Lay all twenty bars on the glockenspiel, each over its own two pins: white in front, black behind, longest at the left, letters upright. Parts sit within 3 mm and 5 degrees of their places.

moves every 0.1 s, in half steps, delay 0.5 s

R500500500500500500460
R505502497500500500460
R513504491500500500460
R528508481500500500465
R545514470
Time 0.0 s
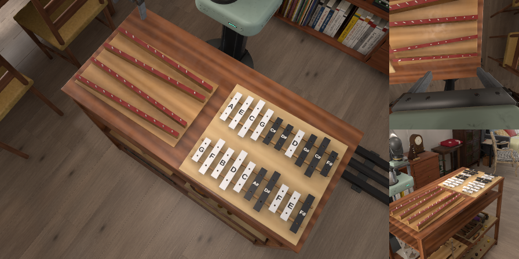C571 R442710431500600500419500559110e510624484

R562520459498500501500
R575522449496500502500
R586524444495498503500
R588526443493498504500
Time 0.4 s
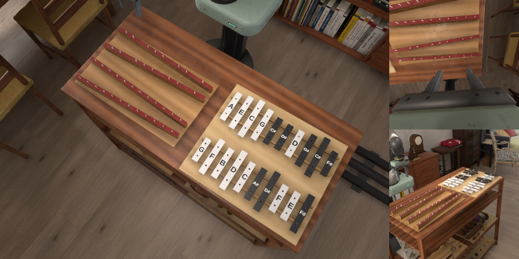C571 R444710429500600500419500559043e510624484

R588526443491500505500
R587526441492500506500
R587526438492498506500
R587528438491498505500
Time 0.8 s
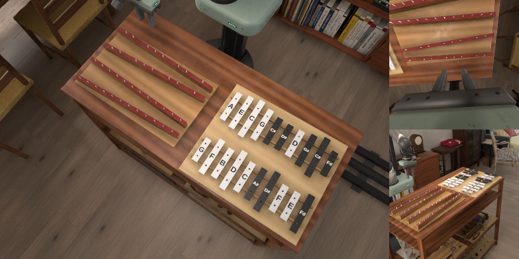C571 R458715420499600499419500559036e513623484

R587526441489498506500
R587526441489498506500
R587526441489498506500
R586526439488498506500
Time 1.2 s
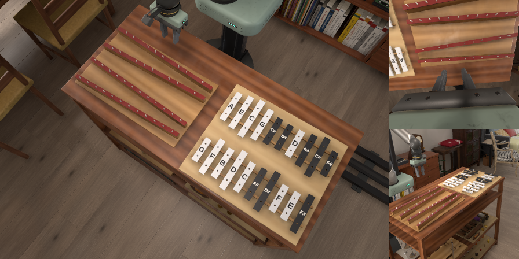C571 R477721407494600493419499558036e517623484

R587526441490498507500
R587526441490498507500
R587526441489500506500
R587524441491500505500
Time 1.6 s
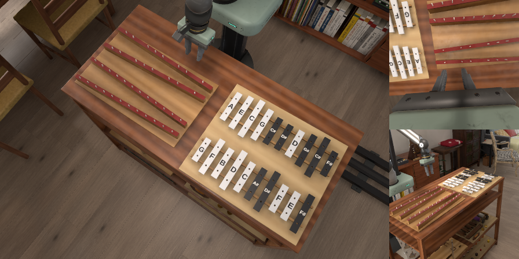C571 R497727393490598486418500557036e519624479

R587526441493498504500
R587528441493498504500
R585532442
R581538444496500502500
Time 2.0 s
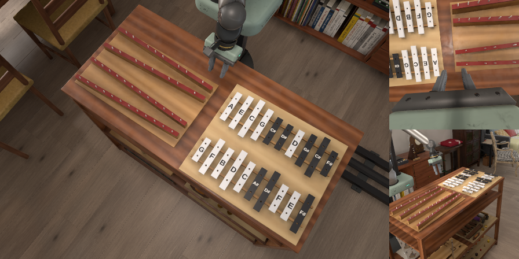C571 R516733380485596478417499556036e520626470

R566542454
R548544466
R527538479
R512528489
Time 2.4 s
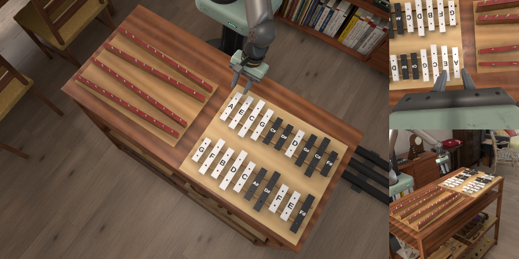C571 R535739367482595473417500556036e525631456

R503514496
R500508500
hold
R500502500
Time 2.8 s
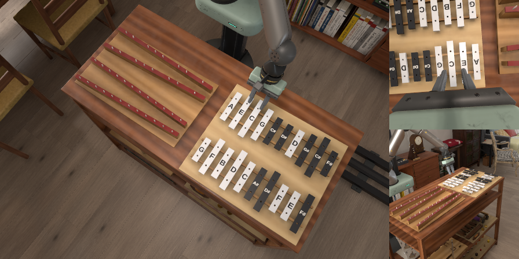C571 R548748358481594473417499556036e532639443

hold
hold
hold
R498510496
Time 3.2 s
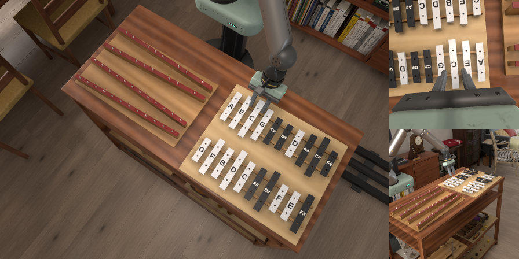C571 R549751357481594472417500556036e533641440

R495522494498500501500
R491538487
R489548483
R488550481
R491542487
R494528492
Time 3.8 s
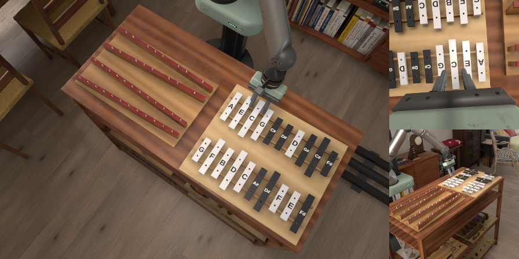C571 R549752357481594472417500556036e533641439

R497514495
R499504498
R500502500
hold
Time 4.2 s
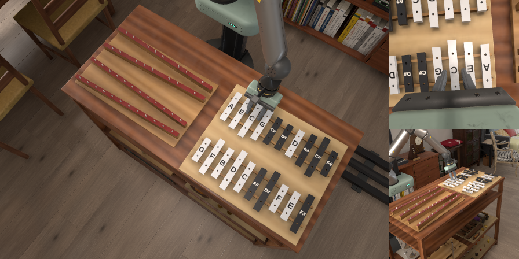C571 R546762353481594472417500556036e534646433

R500500500500500500478
hold
hold
hold
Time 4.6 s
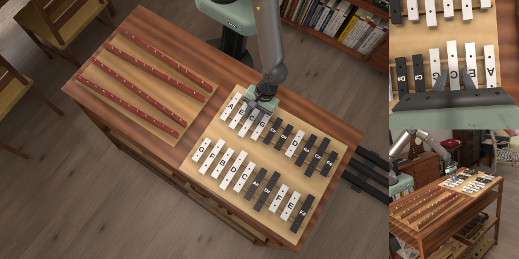C571 R545766352481594471417500556036e535649431

hold
hold
R500490500
R500476500
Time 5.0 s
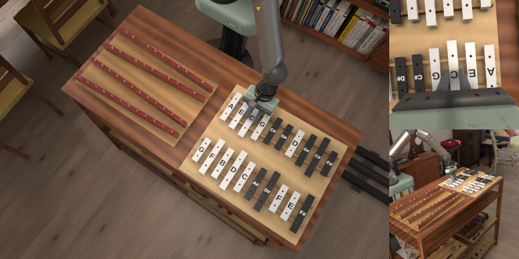C571 R545766352481594471417500556022e535649431

R496454500
R487440505e473472530
R459436512
R432442522
R414462529
R400484532
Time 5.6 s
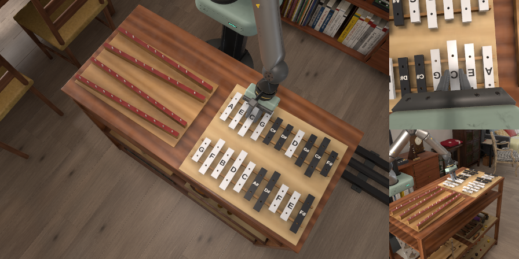C571 R545762352481594471417500556022e534647432

R395498532
R395500532
R398500533
R396500534
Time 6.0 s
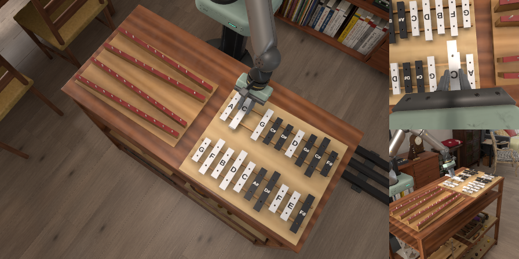C571 R535749356481594471417500555022e527640440

R396500534
R396500534
R397498531
R398498533
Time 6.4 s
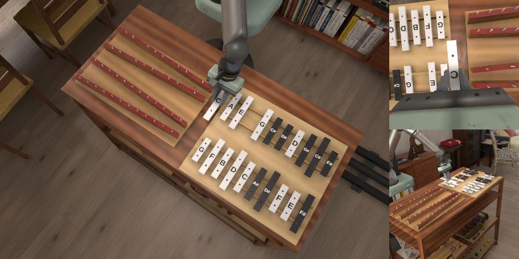C571 R512748363481594471417500556022e518635448

R398500533
R396500534
R396500534500502500500
R398500533e443508525
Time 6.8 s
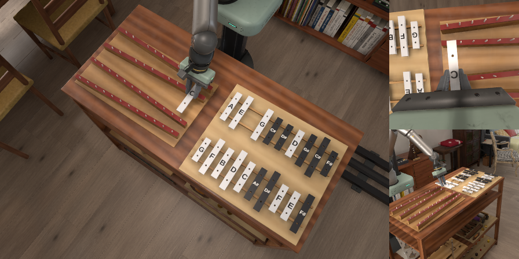C571 R489748370481594471417500556022e509633454

R397500531
R393500533
R396500534
R398500533
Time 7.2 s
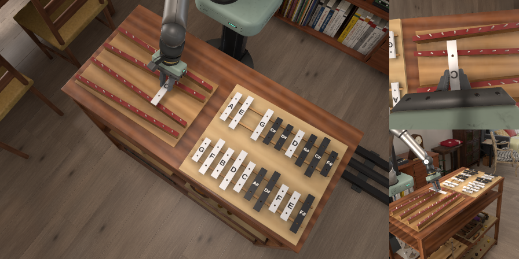C571 R466748378481594472417500556022e499634459

R398498533
R398500533
R396500534
R395500532
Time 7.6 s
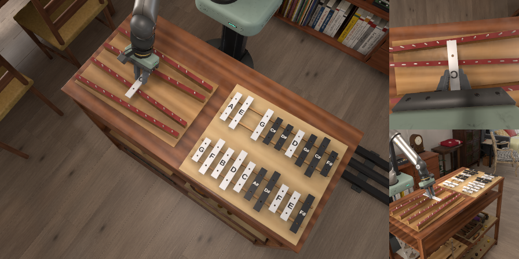C571 R443748385481594472417500556022e487636464

R398500533
R403504530
R419508527
R439512521
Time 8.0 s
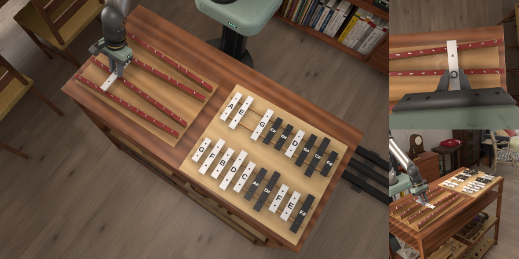C571 R420748393481594472417500556022e475641470

R464512512
R482512505
R494510501
R498508501
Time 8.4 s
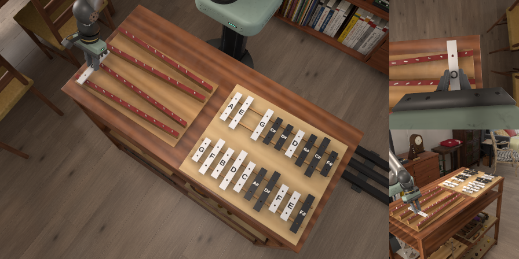C571 R398749400481594472417500556022e463648474

R500506500
hold
hold
hold
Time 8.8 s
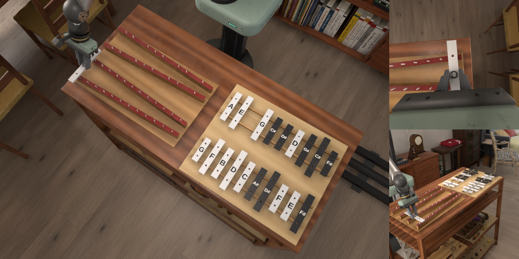C571 R391752402481594472417500556022e458653475

R500502500
R501504502
R501506502
R501508502
R503508501
R502508499
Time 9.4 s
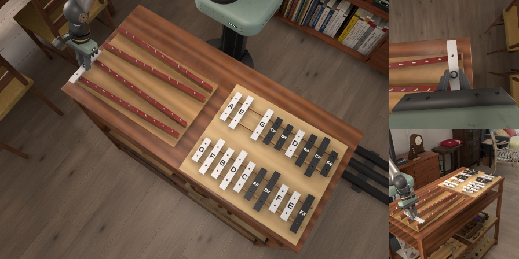C571 R391753402481594472417500556022e458653475

R500508500
R498510501
R501510502
R500512500
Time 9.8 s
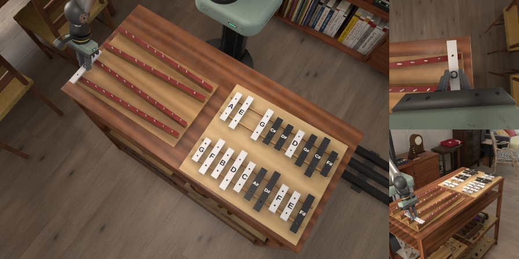C571 R391754402481594472417500556022e457654475

R500510500
R500510500
hold
R500504500
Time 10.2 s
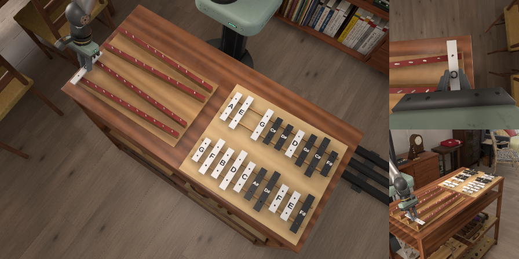C571 R391756402481594472417500556022e457654475

R500502500
hold
hold
hold
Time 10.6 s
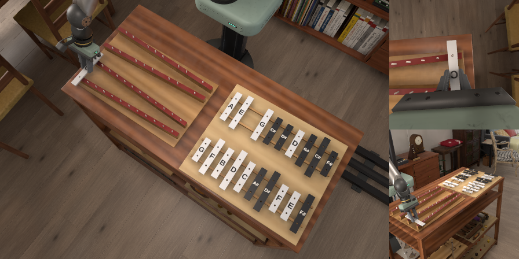C571 R391758402481594472417500556022e456655474

R500500500500502500510
R500500500500502500507
R500500500500500500500
hold
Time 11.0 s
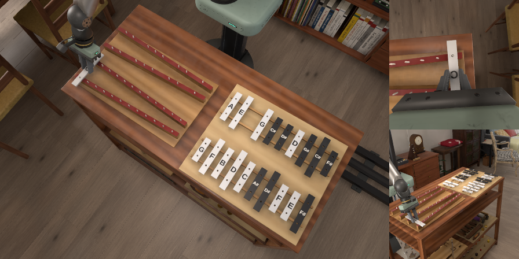C571 R391759402481594472417500556022e456656474

R500496500
R500486500
R505472497
R517460489e515480508
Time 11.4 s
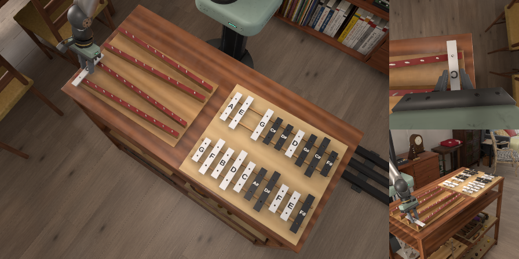C571 R391759402481594472418500557029e456656474

R537460476500500500506
R560470460
R579484445
R588494440
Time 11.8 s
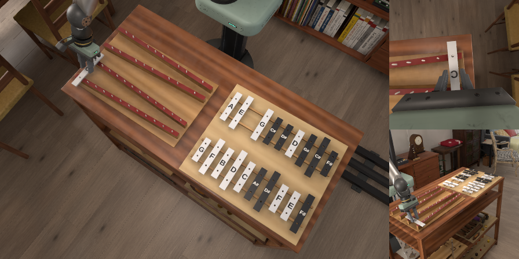C571 R391757402481594472418500557029e456655474

R593498440
R592500438
R592500438
R590500439
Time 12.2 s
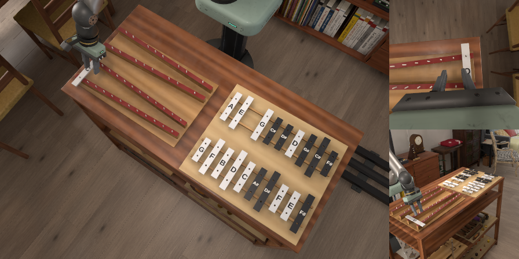C571 R402750395480594472418500557035e462650473

R593502440
R592500438500498500500
R592500438
R590500439e537504463
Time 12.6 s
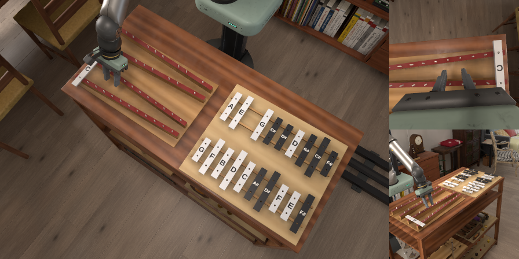C571 R422749382480594472418500557035e472645464

R590500439
R592500438
R592500438
R591500441
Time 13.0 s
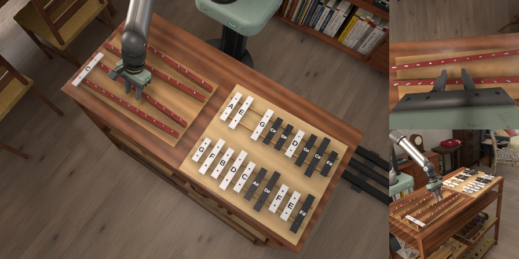C571 R442749368481594471417500556035e482643455

R592500438
R592502438
R590500439
R593500440
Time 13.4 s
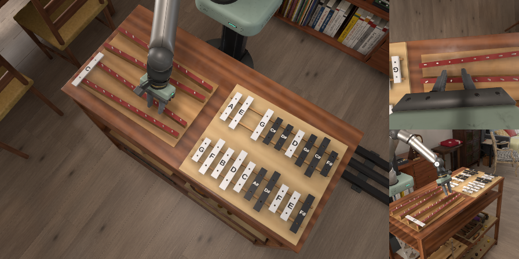C571 R462749355481594472417500556035e491644446

R592500438
R590502439500498500500e536534456
R590500439e536538456
R592500438e543542457
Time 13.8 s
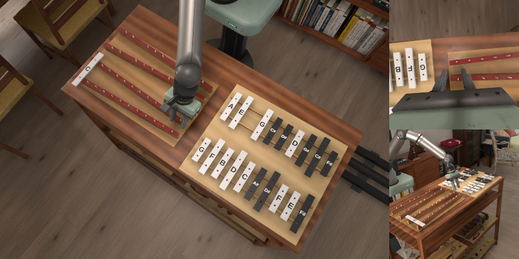C571 R482749341481594472417500556035e501647436

R592502438
R587506438
R577512444
R559520453
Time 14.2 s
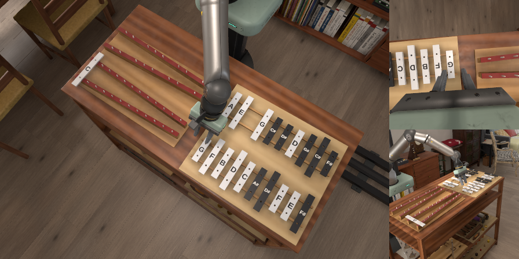C571 R503749328481594472417500556035e510654427

R536522465
R516522478
R503516489
R500508496
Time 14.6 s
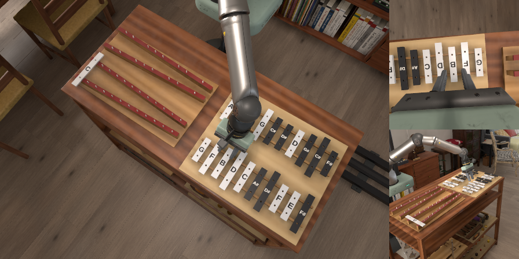C571 R522750314481594472417500556035e520665417

hold
R500500500
hold
hold
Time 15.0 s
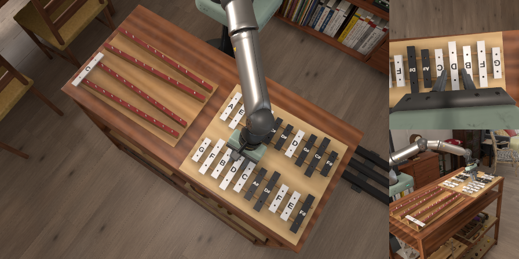C571 R529755308481594472417500556035e526675411

hold
R499508498
R495516496
R494530492
R492538489
R493538490
R494528492
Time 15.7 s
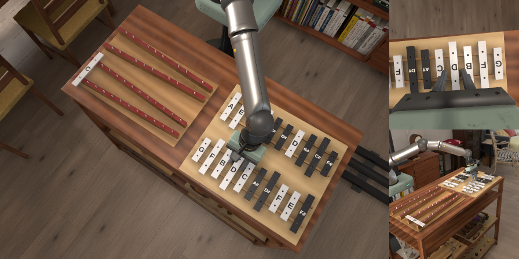C571 R529755307481594471417500556035e526676410

R495516496
R498508496
R499504498
R500502500
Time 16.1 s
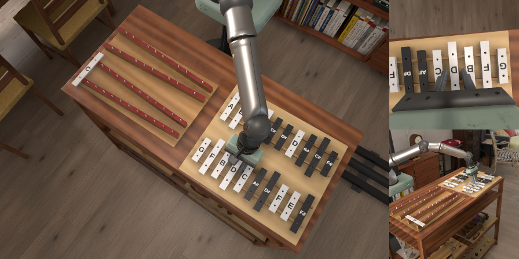C571 R528761306481594472417500556035e526681408

hold
R500500500500500500478
R500500500
hold
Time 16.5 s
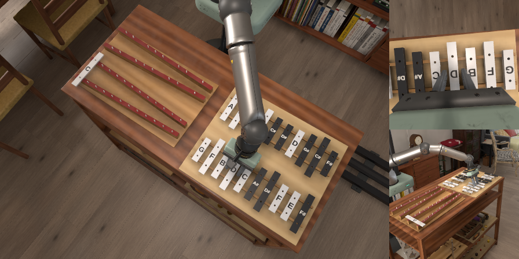C571 R527765305481594471417500556035e526684407

hold
hold
hold
R500490500
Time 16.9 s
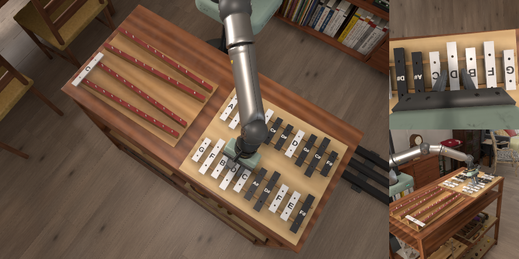C571 R527766305481594471417500556033e526684407

R498476501
R496456505
R489442508
R469436523
R444444540
R427462554
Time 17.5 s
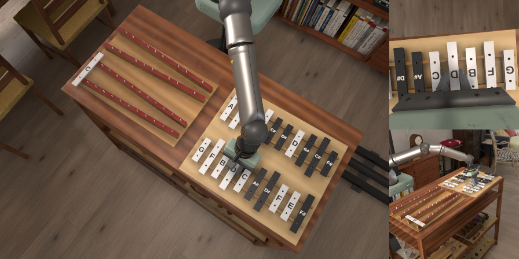C571 R527765305481594472417500556022e526684407

R419484561e444436545
R415496562
R413500562
R415500562
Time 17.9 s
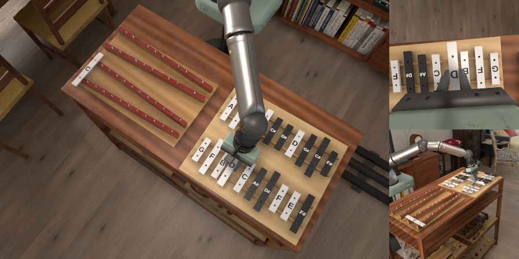C571 R524754307481594471417500556022e523675411

R414500563502502499500
R413498563
R413498562
R414500563
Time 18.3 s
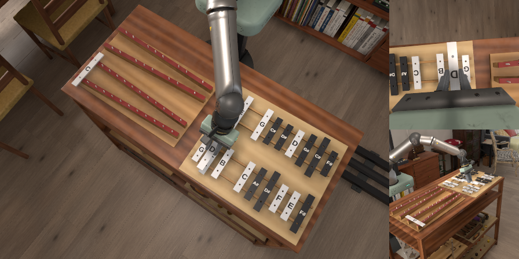C571 R506749320481594471417500555022e512661421

R414500563
R413500563
R413500562
R415500562
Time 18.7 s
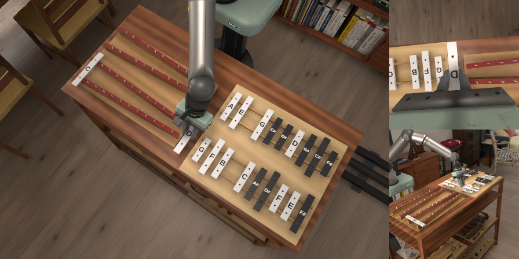C571 R487749334481594472417500556022e503652430

R415500562
R414498563e456492546
R413500562500502500500e453496545
R413500562
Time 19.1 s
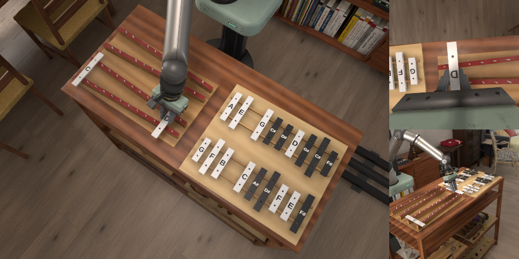C571 R468749348481594472417500556022e495647440

R415500562
R414500563
R413500563
R414500563
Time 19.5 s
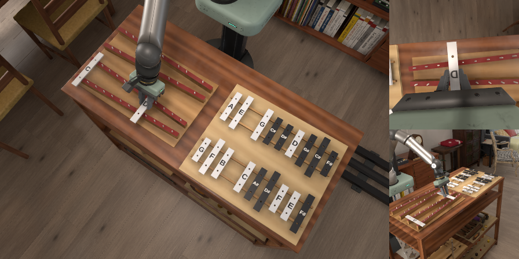C571 R449749362481594472417500556022e486644449

R415500562
R416502560
R420506558
R435510548
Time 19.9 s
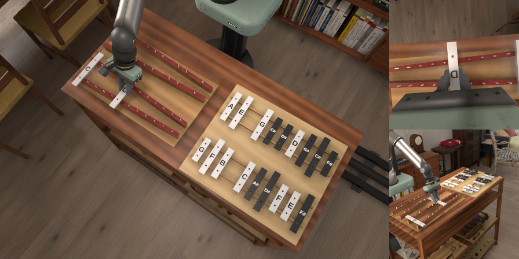C571 R430749375481594472418500557022e477644459

R452514534
R474516518
R487516509
R496510505
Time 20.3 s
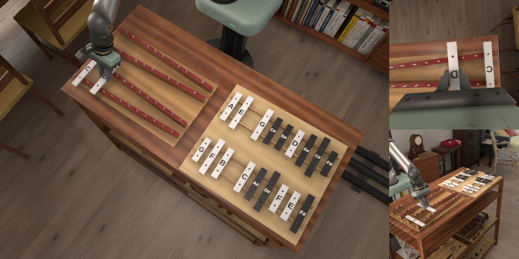C571 R411749389481594472418500557022e468647468

R498508501
hold
R502502499
hold
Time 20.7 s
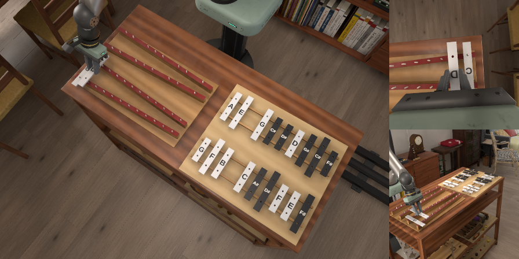C571 R400752397481594472418500557022e462650472

R500500500
hold
hold
hold
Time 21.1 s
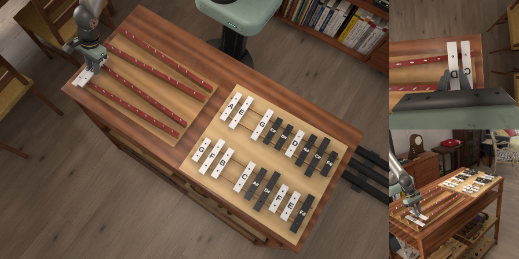C571 R399754398481594472418500557022e461651472

R501504497
R501506497498500501500
R499506498
R499506498
R499510498500498500500
R500510500
R501510502
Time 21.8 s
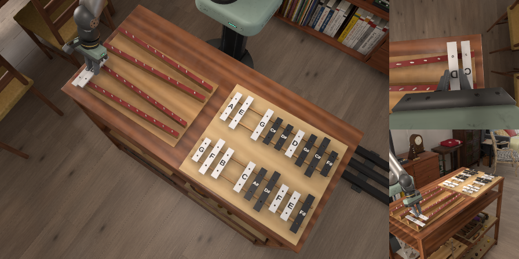C571 R399754397481594472418500557022e461651471

R500510500
R500510500
R500510500
hold
